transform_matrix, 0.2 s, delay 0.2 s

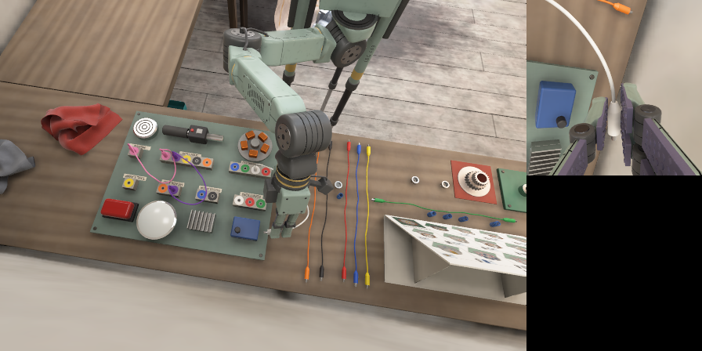R 831 -144 194, 47 -1 -88, 86 24 45, 11. Base. Camera 932 -192 772, -35 -1 -94, -12 99 4
matrix: -0.207 0.861 0.465 0.831 0.970 0.241 -0.015 -0.144 -0.125 0.449 -0.885 0.194; gripper: 0.011
base: 0.000 0.000 0.000

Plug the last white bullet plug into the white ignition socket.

matrix: 0.306 0.747 0.590 0.806 0.930 -0.368 -0.016 -0.202 0.205 0.554 -0.807 0.196; gripper: 0.009
